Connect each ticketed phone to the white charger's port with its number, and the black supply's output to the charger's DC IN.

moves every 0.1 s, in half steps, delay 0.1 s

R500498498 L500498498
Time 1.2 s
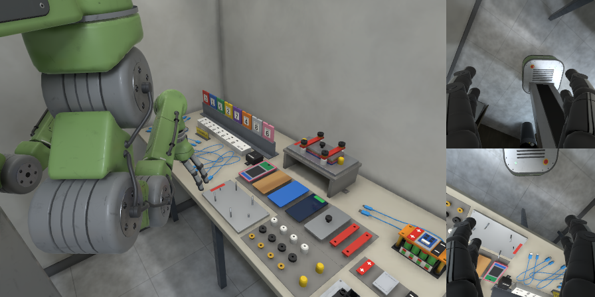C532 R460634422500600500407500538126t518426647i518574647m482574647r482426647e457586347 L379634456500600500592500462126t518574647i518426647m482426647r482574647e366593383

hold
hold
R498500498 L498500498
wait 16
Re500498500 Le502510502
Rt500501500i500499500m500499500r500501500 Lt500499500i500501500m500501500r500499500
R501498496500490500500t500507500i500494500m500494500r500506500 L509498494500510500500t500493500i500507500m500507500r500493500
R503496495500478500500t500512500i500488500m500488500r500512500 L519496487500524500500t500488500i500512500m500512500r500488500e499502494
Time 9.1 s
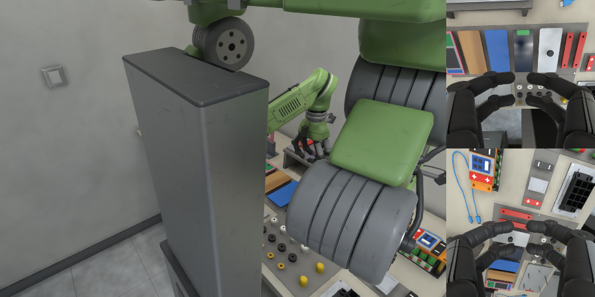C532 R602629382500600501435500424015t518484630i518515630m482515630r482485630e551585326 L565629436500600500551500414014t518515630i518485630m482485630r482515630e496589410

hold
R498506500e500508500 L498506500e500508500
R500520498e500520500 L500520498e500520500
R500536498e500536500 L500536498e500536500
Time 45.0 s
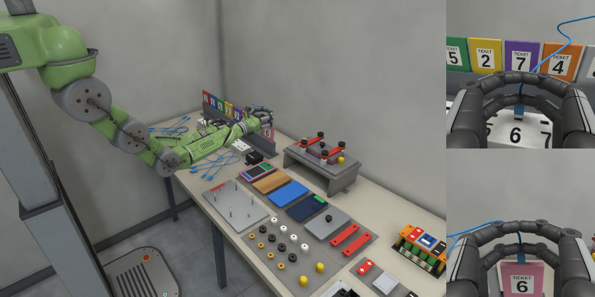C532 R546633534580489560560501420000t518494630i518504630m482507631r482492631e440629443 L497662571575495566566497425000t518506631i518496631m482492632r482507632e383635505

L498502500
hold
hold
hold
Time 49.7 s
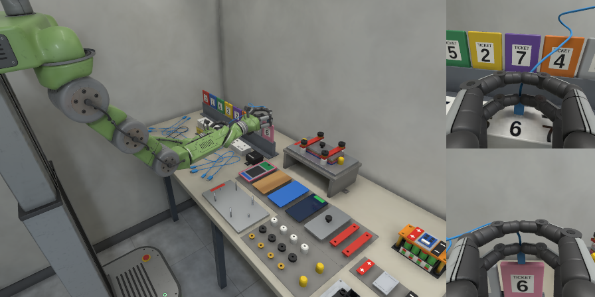C532 R545633533580489560560501420000t518494630i518504630m482507631r482492631e441628443 L497666571575494566566497425000t518506631i518496631m482492632r482507632e387633506

L496496497
hold
hold
R496496497 Lt500492495
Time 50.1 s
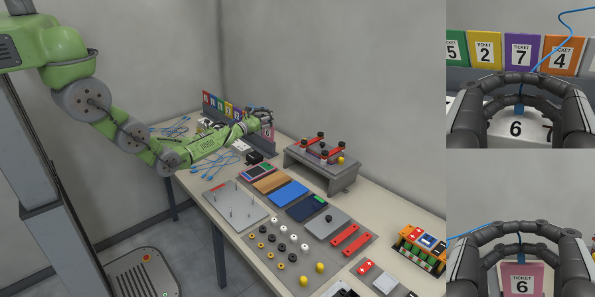C532 R546633534580489560560501420000t518494630i518504630m482507631r482492631e440629443 L497666571575495566566497425000t518506631i518496631m482492632r482507632e384634505

R496498497t500504497i500493495m500492494r500509495 L496498499t500496496i500508493m500510493r500491493
Rt500497499i500503499m500501498r500500498 Lt500503499i500498498m500500497r500501497
R496500499t500492500i500510500m500507499r500494499 L495498497t500509500i500490499m500494498r500508498
R493500496t500492501i500510501m500508500r500492500 L493498494i500490500m500492499r500508499
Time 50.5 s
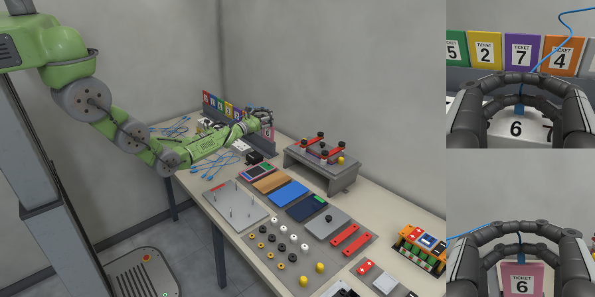C532 R546633533580489560560501420000t518493630i518505630m482507631r482492630e440629443 L497666571575495566566497425000t518507630i518495630m482492631r482507631e384634506

R486500489t500494501m500508501 L491500492m500492501r500508501
R472500478500502502500m500504501r500497501 L493498494m500496501
R460500467497504504500m500501500 Lm500499500r500501500
R461500470497504505500
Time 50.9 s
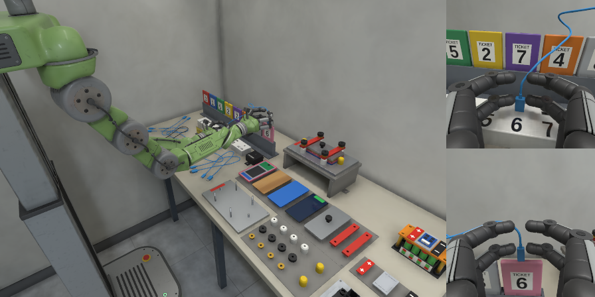C532 R543634531580490559560501420014t518485631i518514631m482515631r482485630e438630441 L496666570575495566566497425013t518515630i518486630m482484631r482516631e383635505

R468498475496504507500 Lr500499500
R473498480496506509500
R475502481494506511500e479506483
R478502479494506511500e481508484
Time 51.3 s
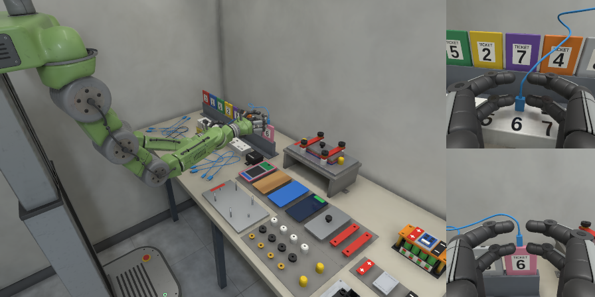C532 R537634526582496557557502418014t518485631i518515631m482515631r482485631e431634435 L496666570575495566566497425014t518515630i518485630m482485630r482515631e383635505

R478502479494506511500
R471504472496508518500
R454510454503516535500
R440514443514520554500 L493496493
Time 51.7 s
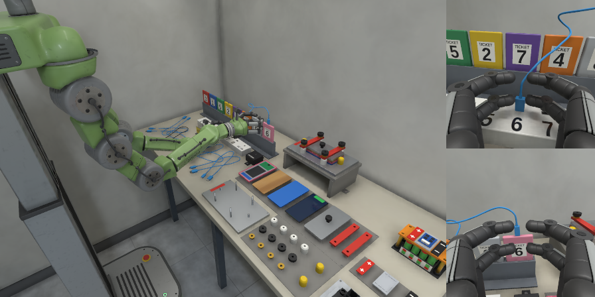C532 R532636522585506553553504415014t518485631i518515631m482515631r482485631e426635432 L496666570575495566566497425014t518515630i518485630m482485630r482515631e383635505

R440514443532522566500 L480492480
R447512449546526566500 L464486466497500505500
R455512452554530566500 L455472452491498513500
R458512455553532562500 L456454444489498516500
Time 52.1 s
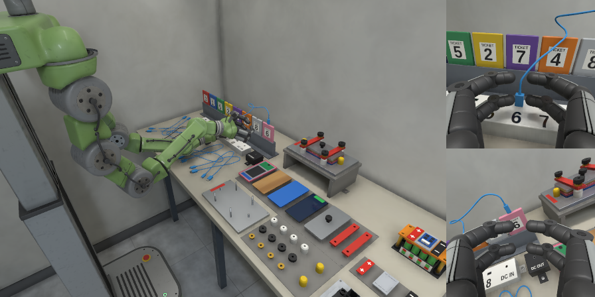C532 R521640510584532544531539413014t518485631i518515631m482515631r482485631e419636425 L492665566575497566566497425014t518515630i518485631m482485630r482515631e377637502

R465510460547532552500 L465448442486500520500
R470508465538530542500 L472450447485500522500
R473508470535530540500 L478454449483500523500
R468510465538536546500 L480464439473500531500e485488491
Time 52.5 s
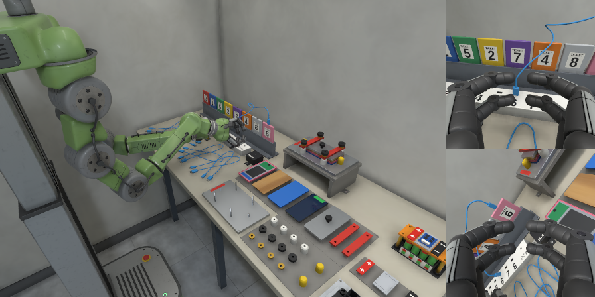C532 R513642502578548541493571430014t518485631i518515631m482515631r482485631e416636421 L484656555574513566567499425014t518515630i518485631m482485630r482515631e363638496

R460512457544546556500 L485474422462498539500e507488495
R457512452547554559500 L492494409452498543500
R455514450547558560500e497504493 L499510404446496546500
R455514452543562558500 L502522407443494548500
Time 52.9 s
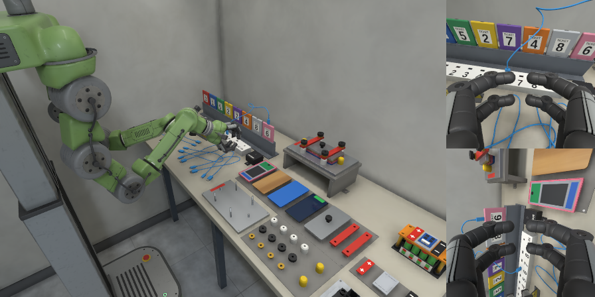C532 R505645494569563536448577462014t518485631i518515631m482515631r482485631e414635419 L481651541566545560568497427014t518515630i518485631m482485630r482515631e364635495

R457514452540564557500 L504522407443492550500
R457514452536568554500 L504524409445490552500
R455514452532572553500 L504524409447488552500
R455514452529576551500 L504528411449488549500
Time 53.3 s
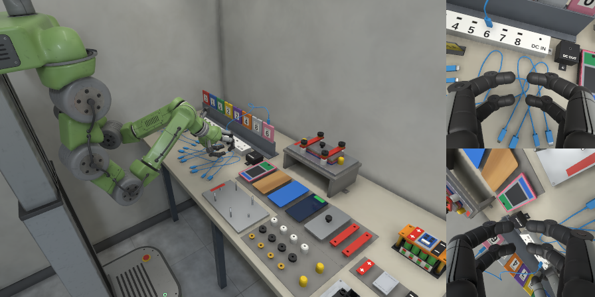C532 R495649484555578529416553514014t518485631i518515631m482515631r482485631e413635418 L481657521542583537573494432014t518515630i518485631m482485630r482515631e381629495

R455516452525578550500 L505534415452488547500
R455514452521580547500 L502550427461490541500
R457514452518582544500 L500560439471490533500
R456516454514584542500 L498558457482492521500
